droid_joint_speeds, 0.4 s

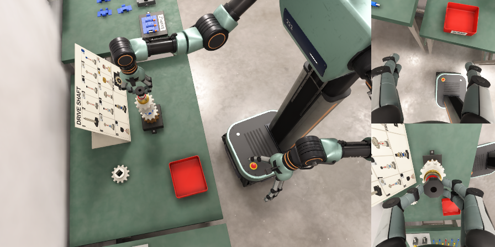R joints 47 -5 60 -3 -107 -167, 638 -197 279, 0 0 -100, -98 19 0, 33, tips 0 -26 145, 12 25 146, -12 25 146. L joints -40 24 138 9 -67 109, 331 280 203, 50 0 -87, 0 -100 0, 126, tips 0 75 145, 12 -74 147, -12 -74 147. Torso joints 858. Base. Camera 584 381 1155, -7 -39 -92, -94 34 -7

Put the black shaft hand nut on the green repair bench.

[-0.14, 0.17, 0.32, 0.11, -0.18, 0.06, 0.86, 0.000, -0.003, 0.000, 0.000, 0.002, 0.000, 0.000, 0.003, 0.000, 0.01, -0.01, 0.00, 0.00, -0.01, -0.01, 0.00, 0.000, 0.000, 0.000, 0.000, 0.000, 0.000, 0.000, 0.000, 0.000, 0.000, 0.000, 0.000, 0.000]
